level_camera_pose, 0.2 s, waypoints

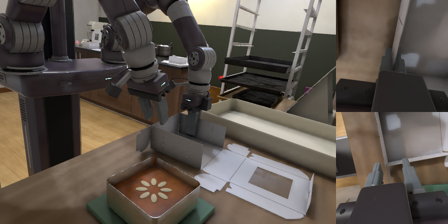R -12 210 554, 26 91 31, 81 -4 -58, 39. L 105 287 660, 1 100 -1, -58 -1 -81, 5. Base. Camera 312, 3 33 94, 100 -9 0
R497553388526591531581496442039 L526572415501600499442499419005 B500500500

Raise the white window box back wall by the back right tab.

R499550377536588531578490438046 L526572415501600499442499418000
